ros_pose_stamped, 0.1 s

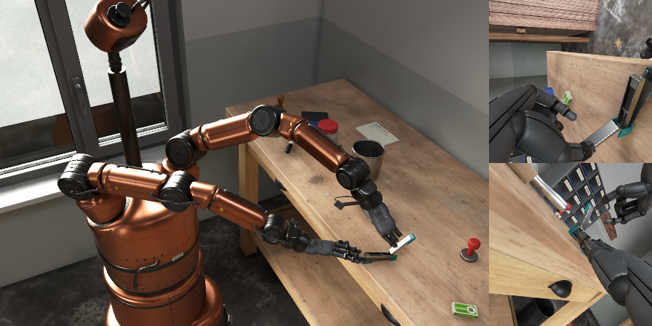R 544 442 837, 32 42 -85, 59 61 52, 22, tips 47 87 63, 23 120 81, 4 124 91, -15 121 82. L 625 551 967, 14 55 -83, -97 26 1, 19, tips 13 -17 104, 13 -62 105, 5 -36 62, -8 -34 55. Camera 1251 -197 1922, -71 34 -61, 43 90 0
right_pose: {position: {x: 0.5445, y: 0.4417, z: 0.8365}, orientation: {x: 0.354, y: 0.894, z: 0.262, w: 0.075}}
right_gripper: {position: 0.0223}
right_thumb: {thumb_x: 0.0467, thumb_y: 0.0872, thumb_z: 0.0627}
right_index: {index_x: 0.0229, index_y: 0.1201, index_z: 0.0812}
right_middle: {middle_x: 0.0035, middle_y: 0.1241, middle_z: 0.0911}
right_ring: {ring_x: -0.0151, ring_y: 0.1213, ring_z: 0.0816}
left_pose: {position: {x: 0.6255, y: 0.5515, z: 0.9668}, orientation: {x: -0.579, y: 0.759, z: 0.185, w: 0.231}}
left_gripper: {position: 0.0195}
left_thumb: {thumb_x: 0.0127, thumb_y: -0.0171, thumb_z: 0.1042}
left_index: {index_x: 0.0127, index_y: -0.0621, index_z: 0.1053}
left_middle: {middle_x: 0.0050, middle_y: -0.0362, middle_z: 0.0620}
left_ring: {ring_x: -0.0082, ring_y: -0.0342, ring_z: 0.0552}

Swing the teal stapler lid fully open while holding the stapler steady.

right_pose: {position: {x: 0.5428, y: 0.4407, z: 0.8339}, orientation: {x: 0.357, y: 0.897, z: 0.251, w: 0.070}}
right_gripper: {position: 0.0067}
right_thumb: {thumb_x: 0.0467, thumb_y: 0.0874, thumb_z: 0.0628}
right_index: {index_x: 0.0230, index_y: 0.1201, index_z: 0.0811}
right_middle: {middle_x: 0.0026, middle_y: 0.1111, middle_z: 0.1011}
right_ring: {ring_x: -0.0152, ring_y: 0.1213, ring_z: 0.0815}
left_pose: {position: {x: 0.6180, y: 0.5261, z: 0.9529}, orientation: {x: -0.583, y: 0.765, z: 0.174, w: 0.213}}
left_thumb: {thumb_x: 0.0129, thumb_y: -0.0172, thumb_z: 0.1042}
left_index: {index_x: 0.0126, index_y: -0.0616, index_z: 0.1053}
left_middle: {middle_x: 0.0051, middle_y: -0.0363, middle_z: 0.0615}
left_ring: {ring_x: -0.0082, ring_y: -0.0344, ring_z: 0.0553}
